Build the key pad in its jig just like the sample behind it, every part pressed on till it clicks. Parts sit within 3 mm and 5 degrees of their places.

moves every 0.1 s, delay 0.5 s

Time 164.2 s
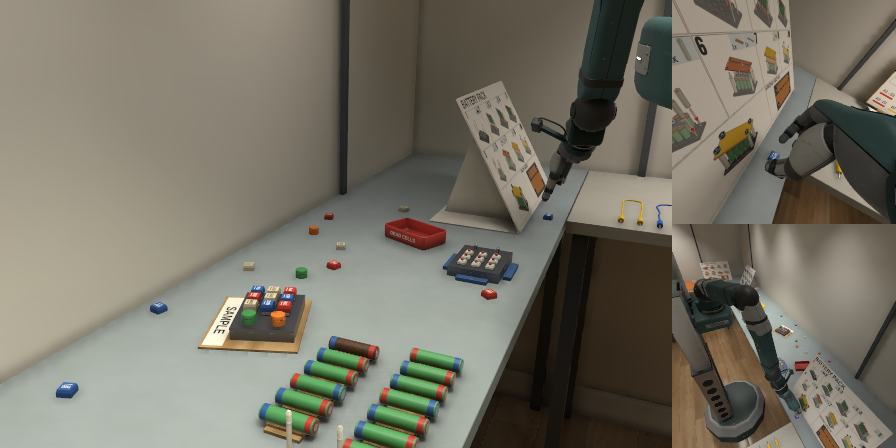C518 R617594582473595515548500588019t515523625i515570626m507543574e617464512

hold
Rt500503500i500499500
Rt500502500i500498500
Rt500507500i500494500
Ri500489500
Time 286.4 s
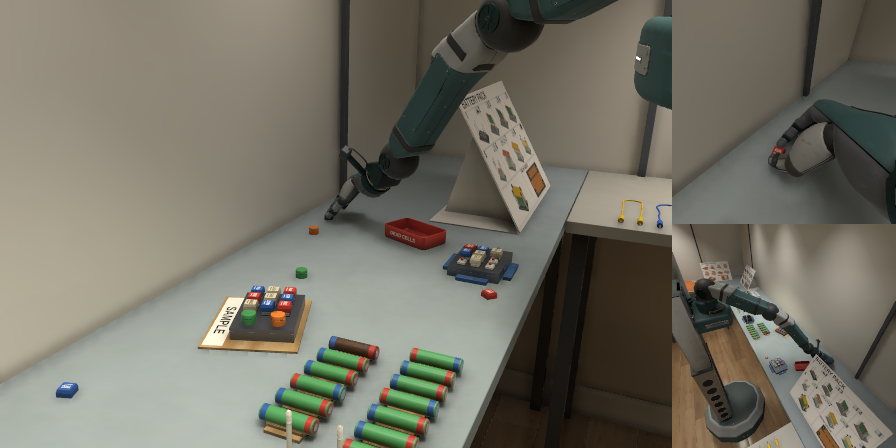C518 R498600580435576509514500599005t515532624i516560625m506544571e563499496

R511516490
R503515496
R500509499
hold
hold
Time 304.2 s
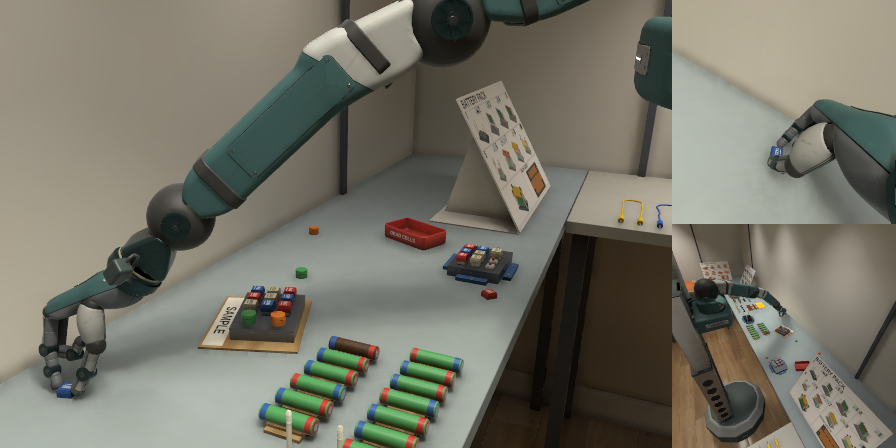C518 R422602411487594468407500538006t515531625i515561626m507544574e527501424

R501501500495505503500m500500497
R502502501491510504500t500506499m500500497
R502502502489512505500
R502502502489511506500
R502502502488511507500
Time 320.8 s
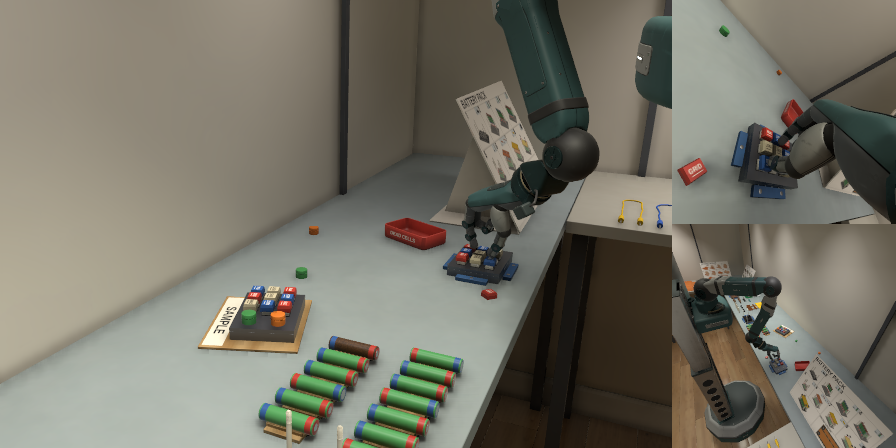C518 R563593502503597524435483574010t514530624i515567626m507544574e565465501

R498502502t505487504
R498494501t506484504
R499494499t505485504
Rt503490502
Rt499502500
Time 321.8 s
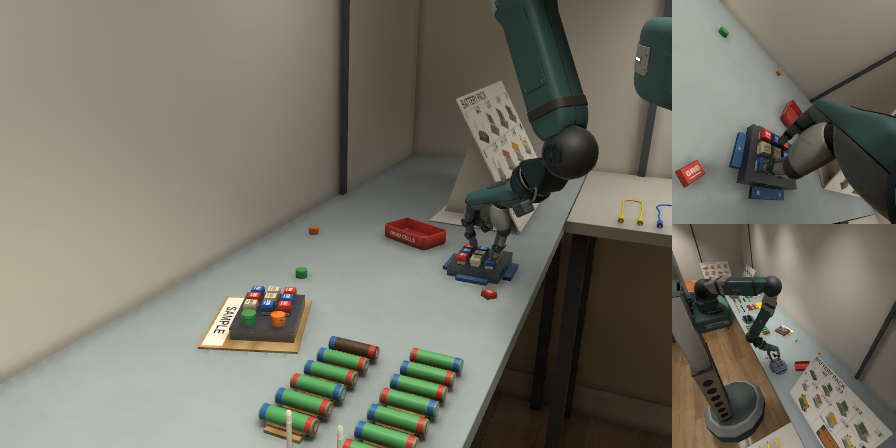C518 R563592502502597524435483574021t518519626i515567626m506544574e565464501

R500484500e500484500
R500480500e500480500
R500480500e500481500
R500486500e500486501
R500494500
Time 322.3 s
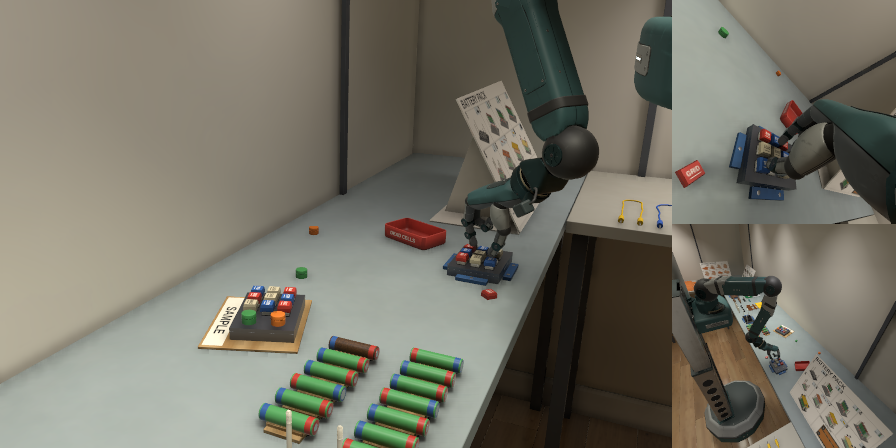C518 R563590502502597524435483574013t515527625i515567626m506544574e565462501

hold
hold
hold
hold
R495499493498500502500t500496500i500504500
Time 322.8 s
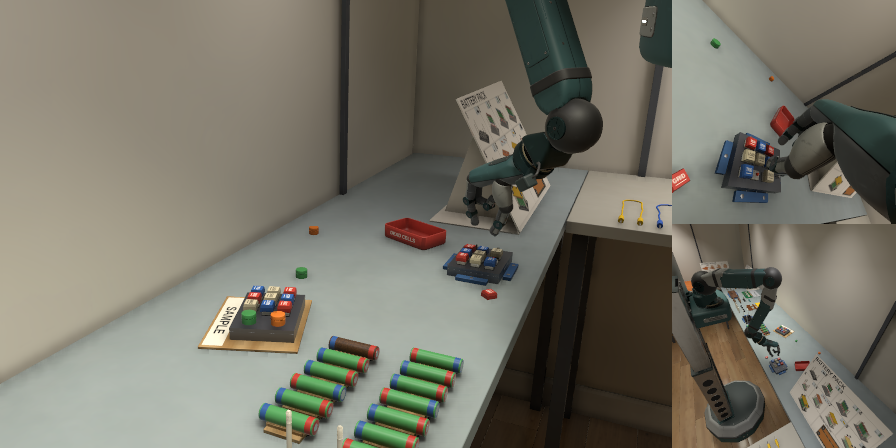C518 R563582502502597524435483574013t515527625i515567626m507544574e565454501

R490498484495501504500
R492499475491504507500
R497503469488508509500t500499500
R502510468486511510500
R505516471486514510500
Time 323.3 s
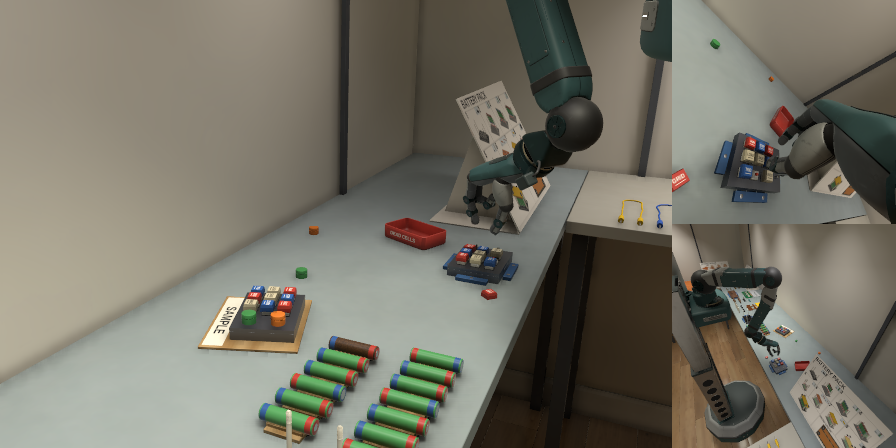C518 R561582500500597522435483574016t515525625i515568626m506544574e564454501

R506523478487515509500
R505528485488514507500
R503529491491510505500
R502528496495507503500
R501523499497504502500
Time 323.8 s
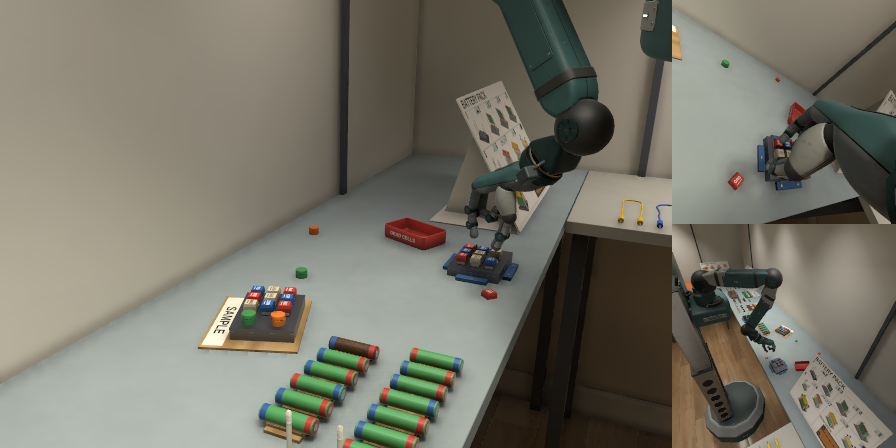C518 R560585485487599503451491587019t515523625i515570626m506544574e558460497

R501516500
R501509500
R500503501
hold
hold
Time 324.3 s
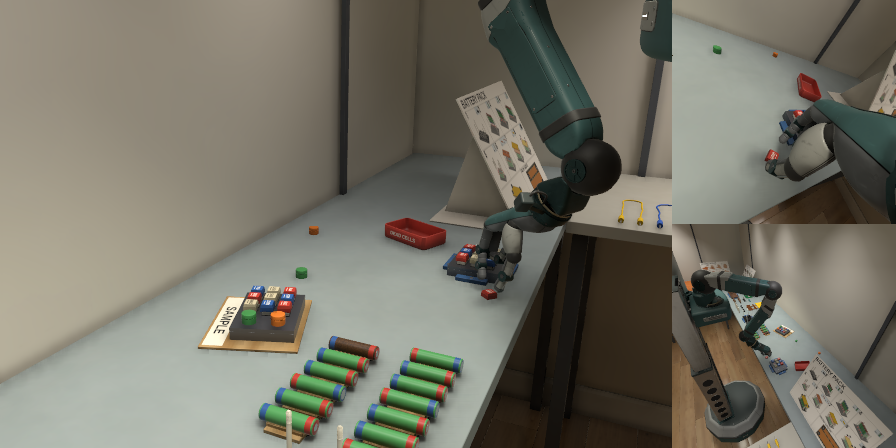C518 R561601480478597492467500595019t515523625i515570626m506544574e558475496

Rt500502500i500498500
R500499500500499499500t500505499i500495499m500500499
Rt500506500i500495500m500500501
R500500500t500504500i500496500m500500501
Rt500503499i500497499m500500499
Rt500504500i500495500m499500500
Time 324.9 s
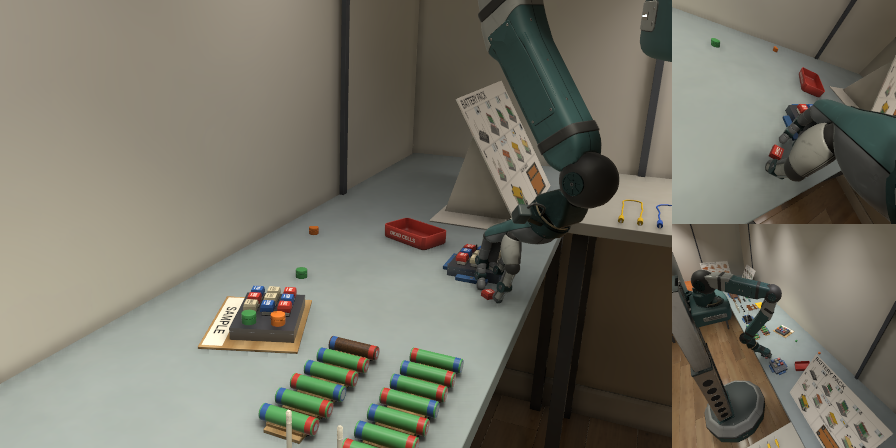C518 R561602480478597492467500594017t515524625i515569626m506544574e558477496

hold
Rm500500501
Rt500504500i500496500
Rt500503499i500496499m500500499
Rm500500497
R500500500500501501500t500505499i501494499
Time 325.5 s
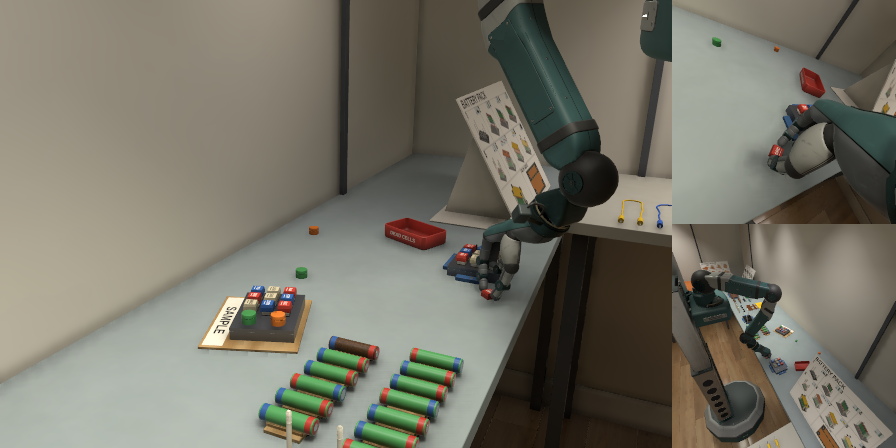C518 R561602480479597492467500594006t515531624i515562626m506544574e558476496

R501501500499506505500i501495499m500500497
R502501500498511509500m500500497
R503501499497513511500m500500497
R503502500497514511500
R503502500498513512500
R502502499499513513500
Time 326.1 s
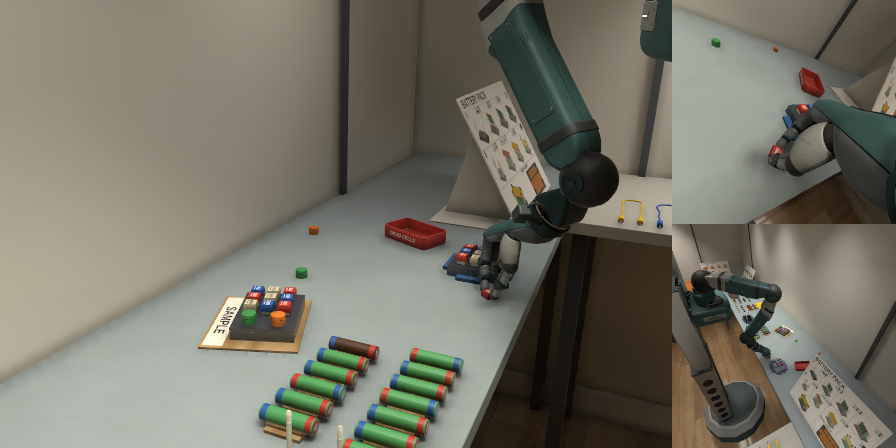C518 R561602480476597493470500595004t515533624i516560626m506544571e558477496

R502502499500512514500
R502502499500511513500t501503499i500497499
R502502500500507508500t500501500i500499500
R501501500t500499500i500501500
Rt500497500i500503500
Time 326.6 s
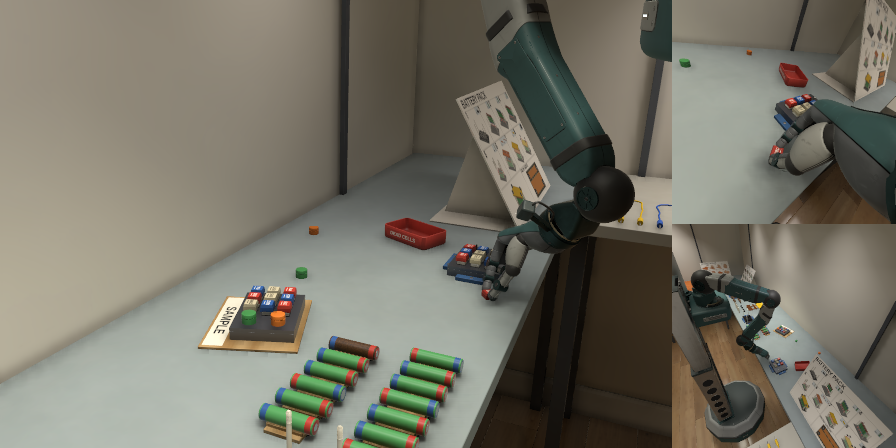C518 R562602480454589497494500600004t515533625i516560626m506544568e561485496

R500500500500500500500t500495500i500505500
Rt500488499i500513499m500500502
Rt499487499i499510499
Rt500494500i499506500m500500502
Rt500500501m500500504
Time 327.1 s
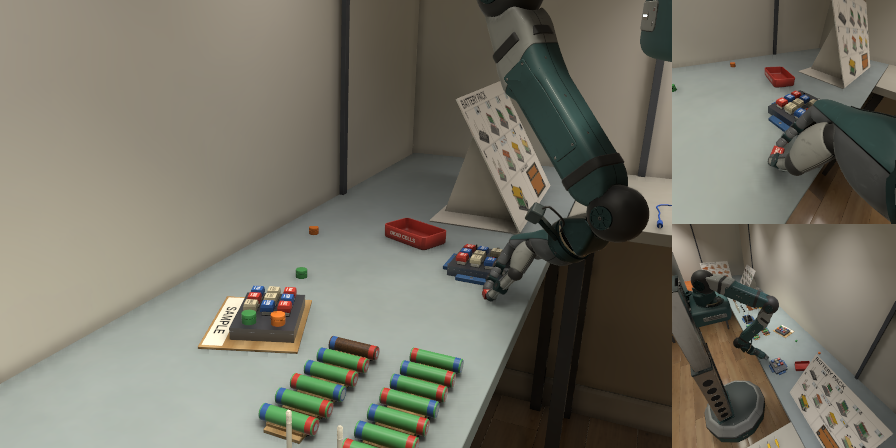C518 R562602480443582503505500600007t515531625i516562626m506544568e563491495

Rt500502500m500500502
R500500500500499499500t500502500i500499500m500500502
R498499501500492491500m500500502
R497497502501484482500
R496497501502479479500
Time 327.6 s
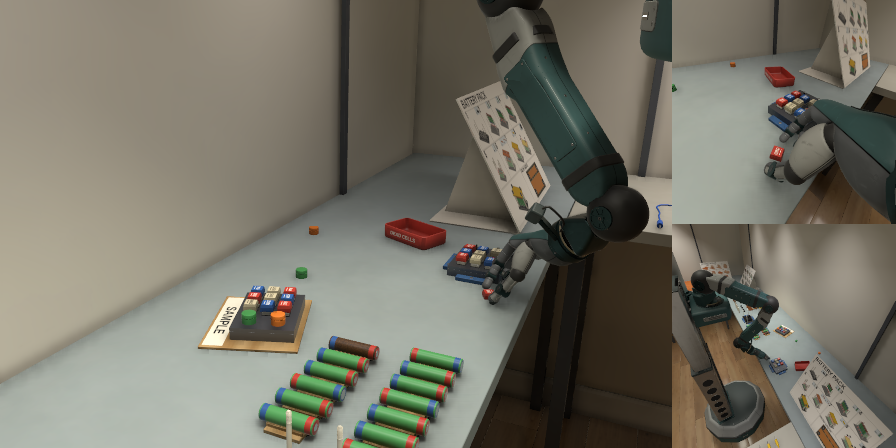C518 R562602480443582503505500600023t515521625i515573626m506544573e563491495

R496498500503477480500
R496499500505476481500
R496499500506476483500
R496499500507475484500
R497499499508475485500
R497500498510475487500
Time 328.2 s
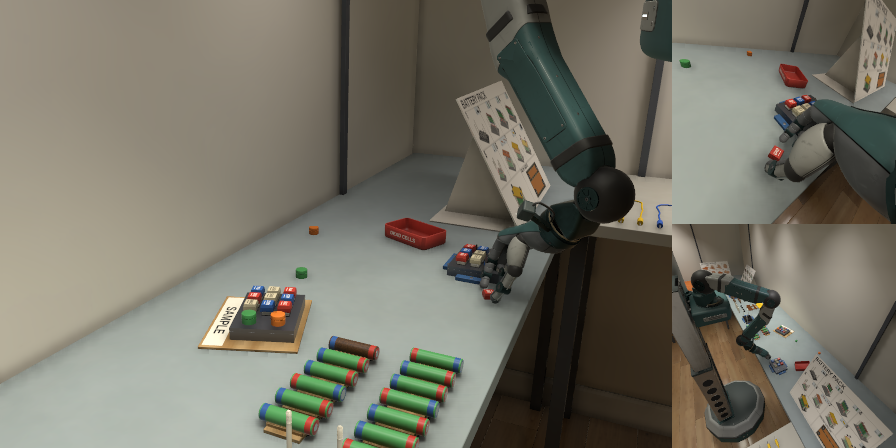C518 R562602480466594494481499598021t515522624i515572626m506544574e559479496

R497500497511475488500
R498500497512475489500
R498500497514475489500
R499501496515475491500
R499501496516476492500
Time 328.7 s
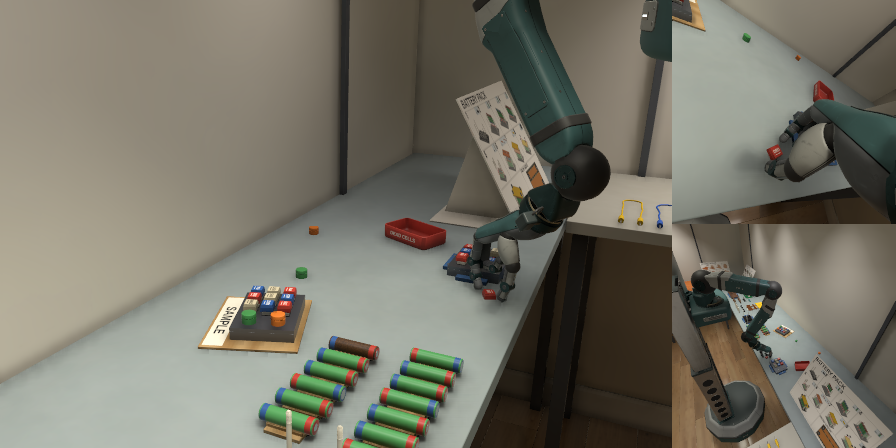C518 R561602480501600502435499576021t515522624i515572626m506544574e555472494

R500502496518477493500
R501502496520478494500
R502502496521479495500
R501502496521482497500
R501502497514489499500
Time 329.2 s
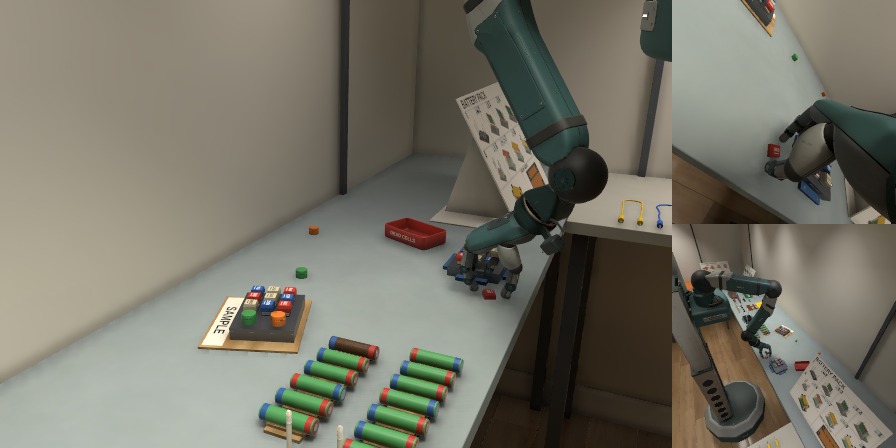C518 R561602480513594531408500539021t515522624i515572626m506544574e550476490

hold
hold
R499499501494504500500i500499500
R499499502489508500500t500503499i500496499m500500499
R499499501492506501500t500505500i500494500m499500500
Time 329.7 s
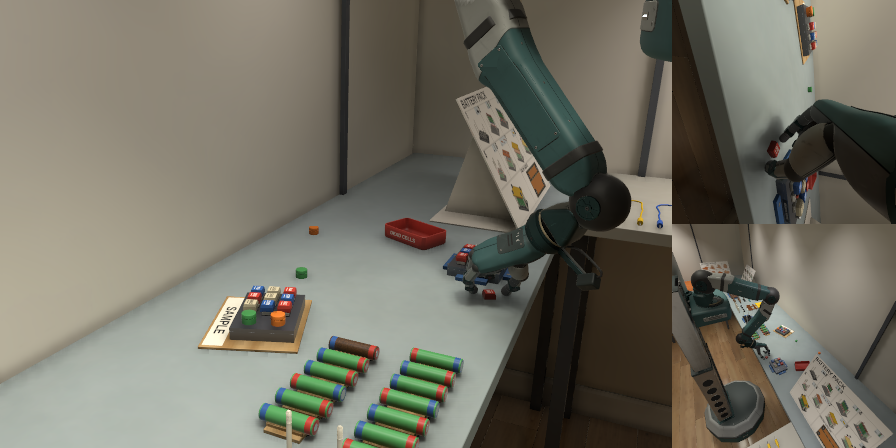C518 R561602479504577563400500506021t515522624i515572626m506544574e549489484

Rt500512500i500488500m499500500
Rm500500501
Rt500502499i500496499m501500500
Rt500502499i500497499m500500498
Rt500503499i500497499m500500497
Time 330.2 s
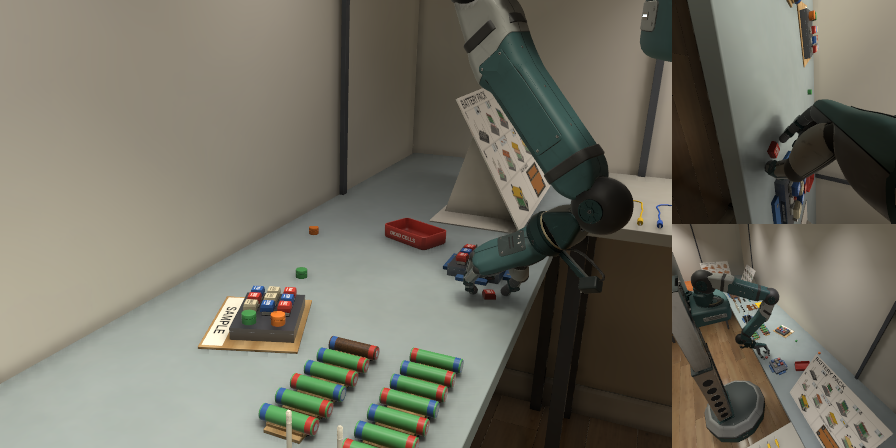C518 R561602479507582557401500513017t515524624i515569625m506543574e549485486

R500501501m500500497
hold
R500493500
R501482501500501500500m500500499
R502474507500504502500
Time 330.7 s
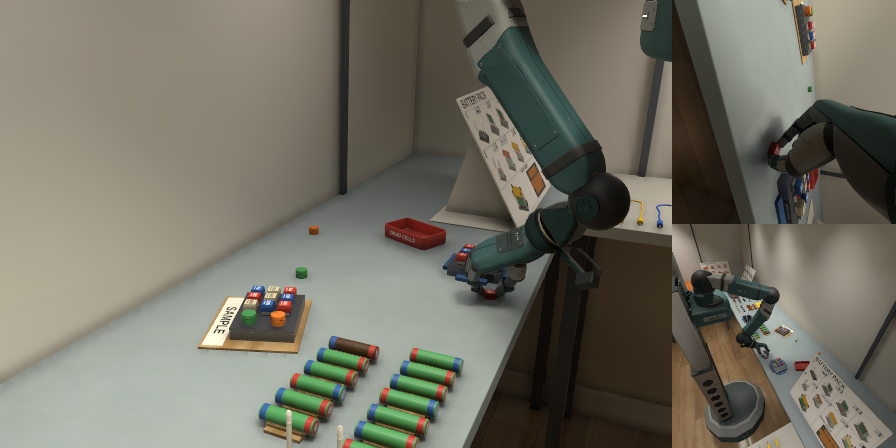C518 R561602479507582556401500513006t515531624i516560625m506544573e549485486

R504471515501508505500
R507477526502512507500
R510486534502515507500
R511495535503515507500
R511501533503514507500
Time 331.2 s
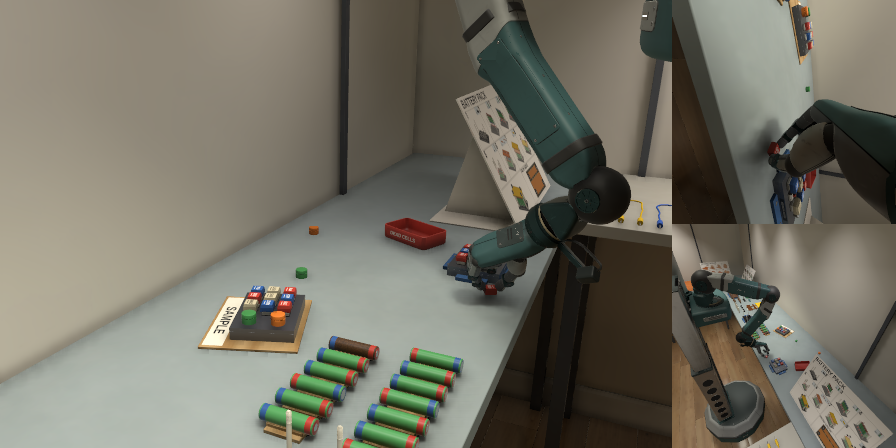C518 R561597480507582556401499514005t515532624i516560625m506544571e549479487

R509504529502511505500
R508506524502508503500
R505509515501505502500
R502510507501503502500
R501506502
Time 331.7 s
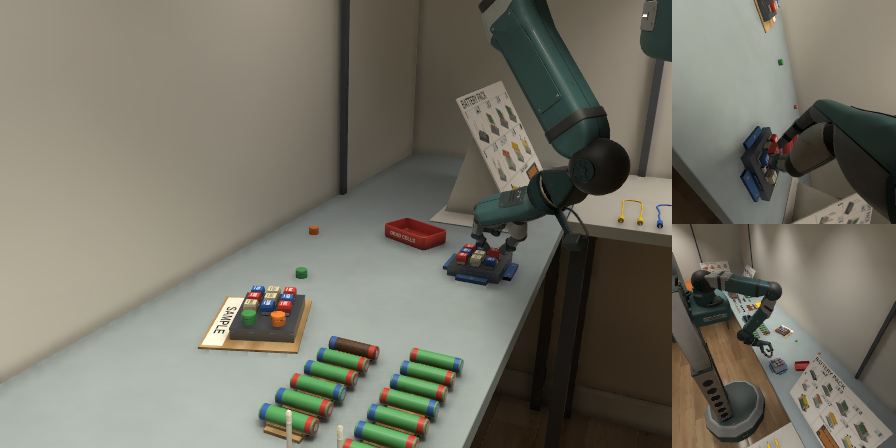C518 R566589495511581557408487537005t515532624i516560625m506544570e561474499

R501502500500500500500
hold
R500500500
hold
R500501501498502502500
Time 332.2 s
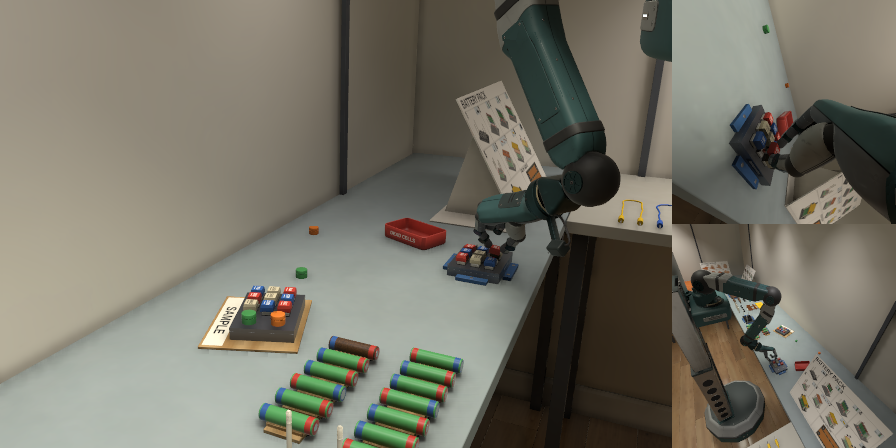C518 R568593504513581558414480547005t515532624i516560625m506544570e567477501

R500502501496504504500
R500502501497504504500
R500502500
R500501500500500500500
Rt500502500
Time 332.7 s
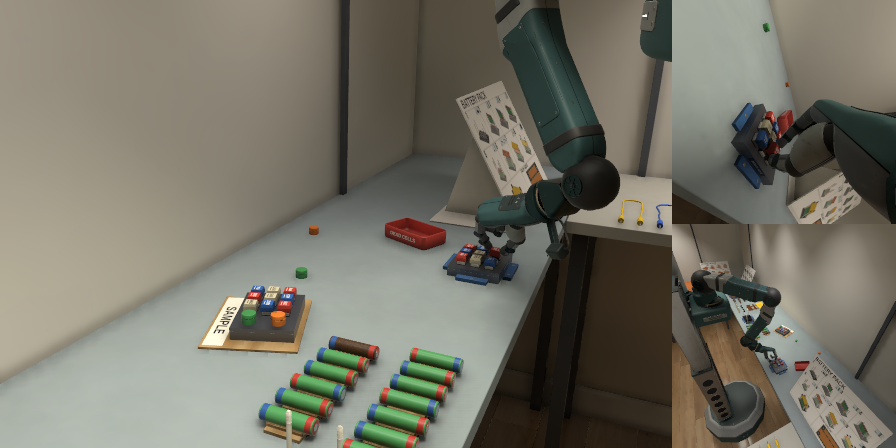C518 R569593504513582556414481548005t515532624i516560625m506544570e567477502

Rt500501500i500499500
Rt500499500i500501500
Rt500497500i500503500
Rt500497500i500503500
Ri499504500
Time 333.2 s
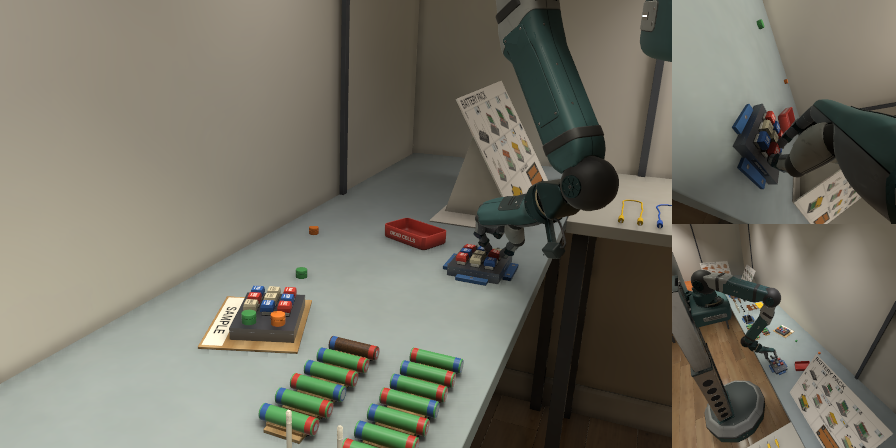C518 R568594504512583554417479551005t515532624i516560625m506544570e567477502

Rm500500502
Ri500502500
Rm500500502
Ri500501500m500500502
hold
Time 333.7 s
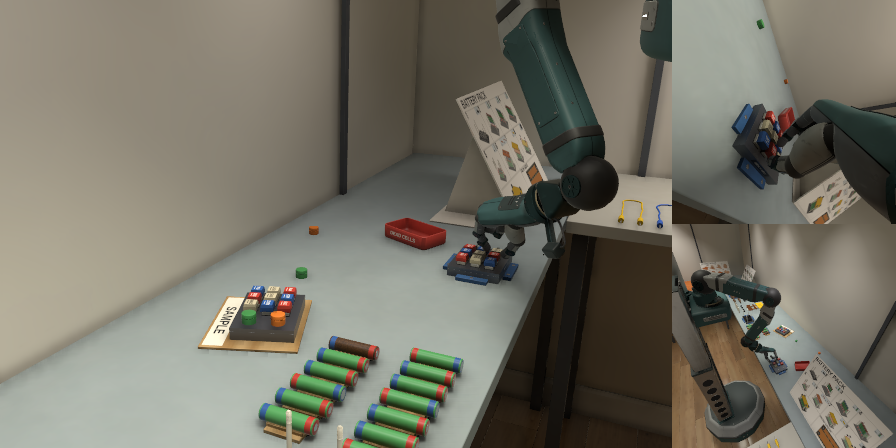C518 R568594504512583554417479551010t515529624i515563625m506544570e567477502

R500499500t501499500
R500498500499501501500
R499494502496503503500t500499500
R498491504492507506500
R496493508487511509500
R495496510484514511500
R495499510485515510500
R496500508487513509500
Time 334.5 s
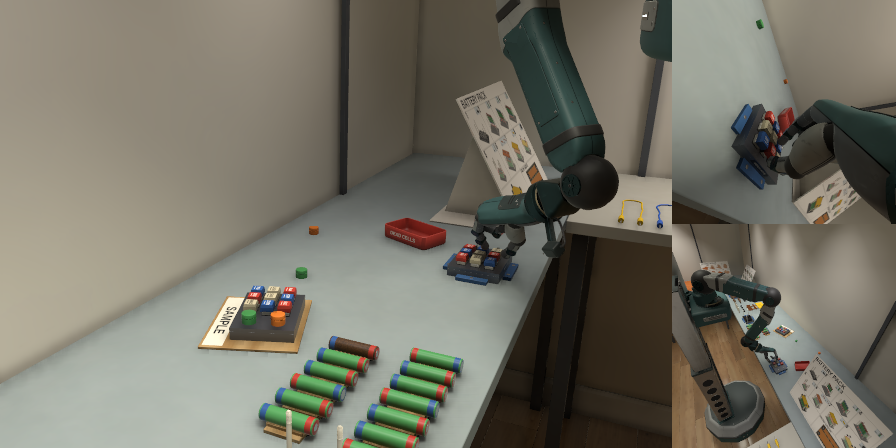C518 R568594504512584553417479552012t515528624i515566625m506544574e567475502

R497500505492508505500
hold
hold
hold
R500503500
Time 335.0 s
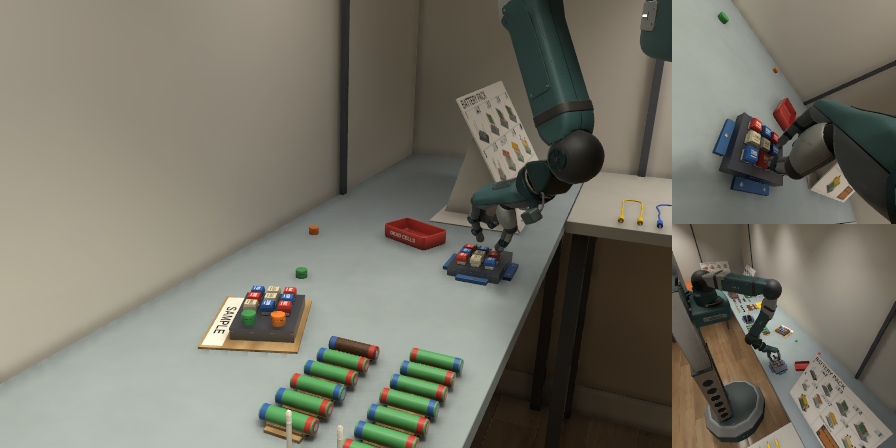C518 R566592507505596529435481574012t515528624i515566625m506544574e569464504

R500505500
R500506500
R500507500
R500509501t501498501
R499511501t501497501
R499513501t501496502
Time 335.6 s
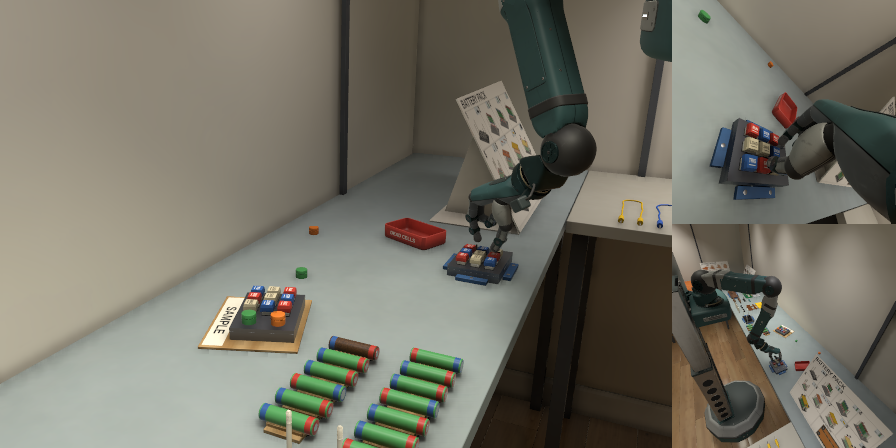C518 R565592508504597524439483578012t515528624i515566625m506544574e569463504

R499514501t502494502
R499513502t503491503
R498511503t503488504
R498503503t504486504
R498495503t504485504
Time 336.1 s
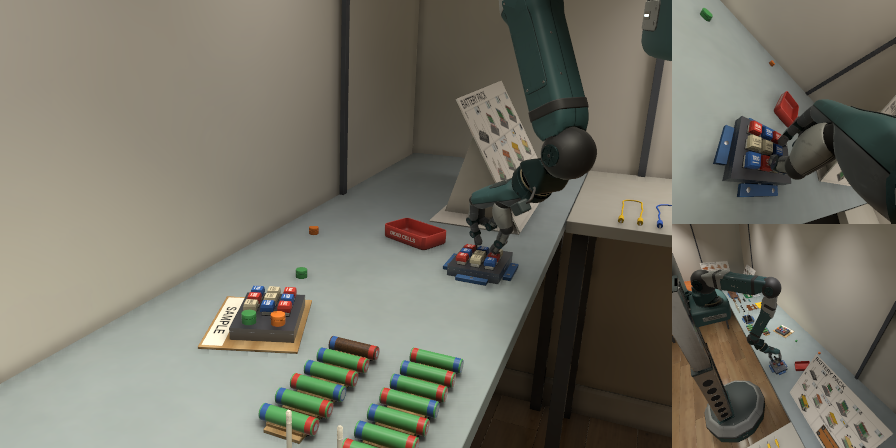C518 R566593507504597524439483578007t514533622i515566625m506544574e569464504

R499495501t504486503
hold
Rt500499500
R500500500t498506499
R499499500t498503498i500505500
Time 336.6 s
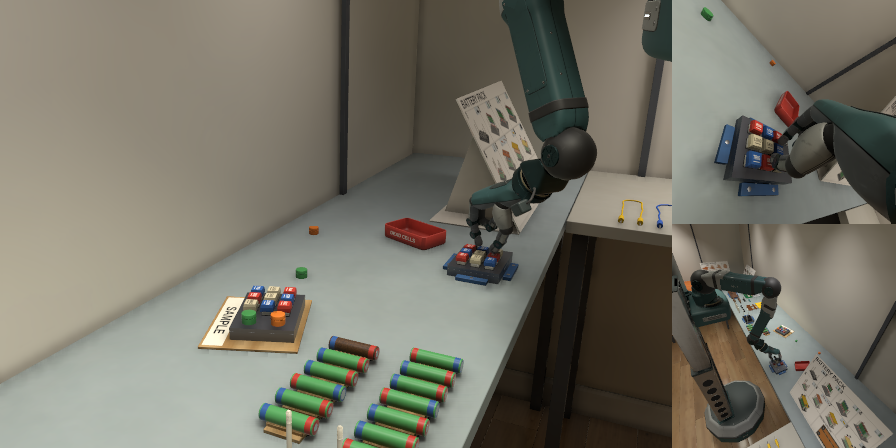C518 R565592508504597523439484578013t516527625i515566625m506544574e569463504

R496491502500499500500t498501498
R491483506500498499500t499499499
R478483514500495499500i500502500
R464486522500492498500
R454492528499491497500
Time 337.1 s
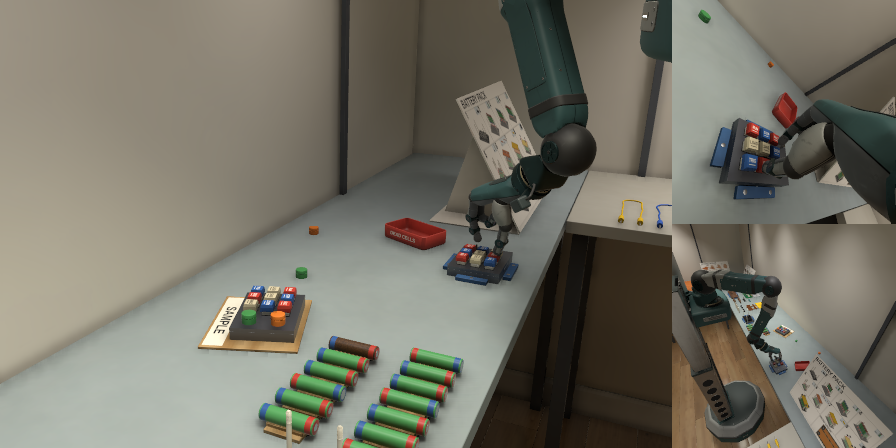C518 R565592508504597524439483578017t516523625i515567625m506544574e569463504

R448497531499490497500
R446499531499490496500
R446499531499491496500
R446499532500491496500
R446500531500491496500
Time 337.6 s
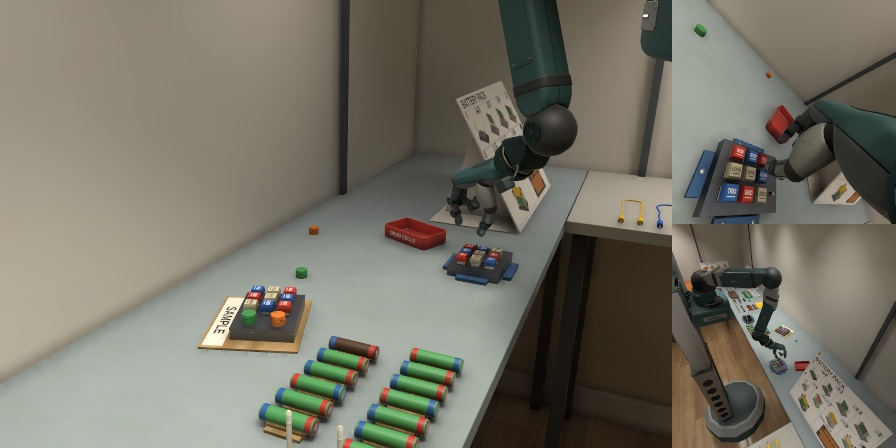C518 R554585515504597524432485572020t515522624i515571625m506544574e563450500

R445500531500492496500
R445500531500493496500
R446504531500493497500
R449508529500494497500
R456516525500495498500
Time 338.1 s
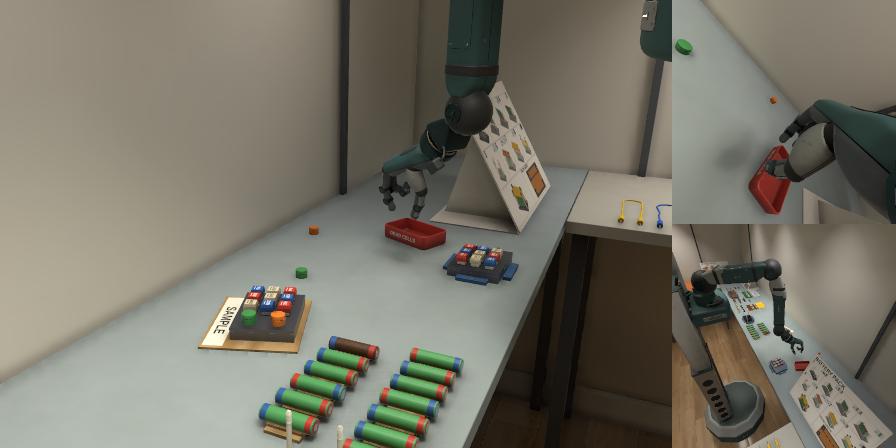C518 R526584533508597524420492559020t515522624i515571625m506544574e556449494

R464523520500496498500
R478528512
R490529506501499500500
R497525501
R499518499
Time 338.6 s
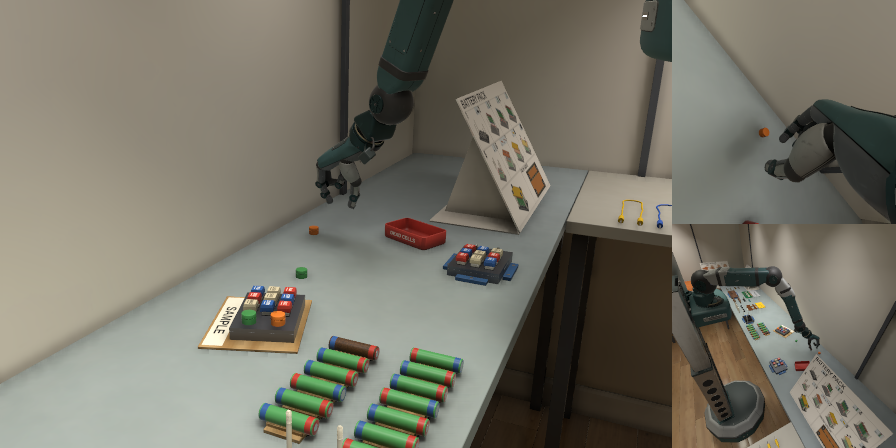C518 R498587550511596524412498548020t515522624i515571625m506544574e550464491

R500510500
R500504500500500500500
hold
hold
Rt500501500
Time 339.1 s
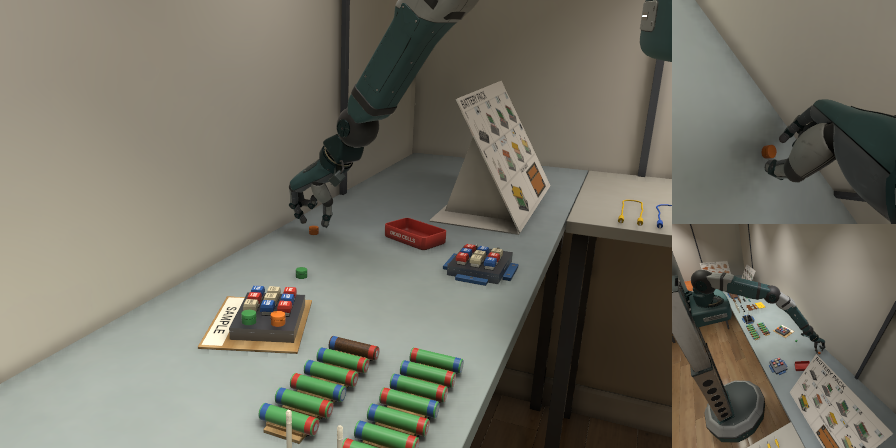C518 R489600555512596524411500545020t515522624i515571625m506544574e551485488

Rt500503500i500498500m500500499
R501500500t500505500i500496500m500500501
Rt500503500i500496500m500500501
Rt500502500m500500499
Rt500504500i500496500m499500500
Ri500495500
Rt500504500i500495500m500500501
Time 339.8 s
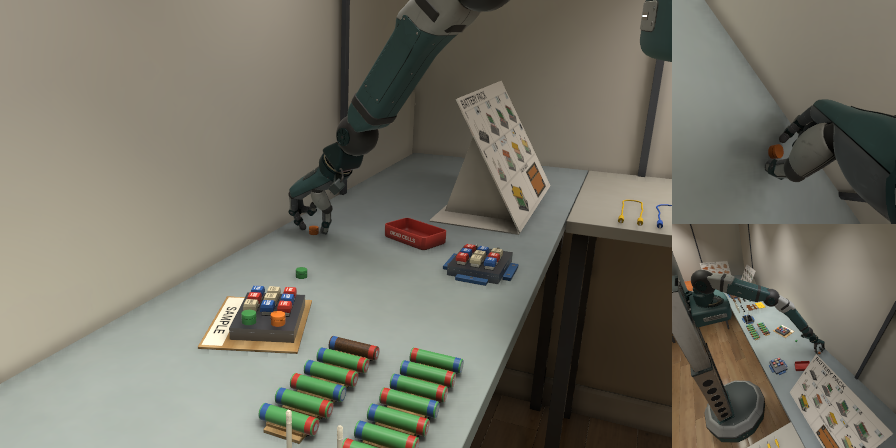C518 R489602555512596525411500545018t516524624i515570625m507544573e552486488

Rt499504500i500495500
Rt500502499i500497499m500500499
R500498500m500500498
R500490499t500504499i500497499m500500497
R502480499
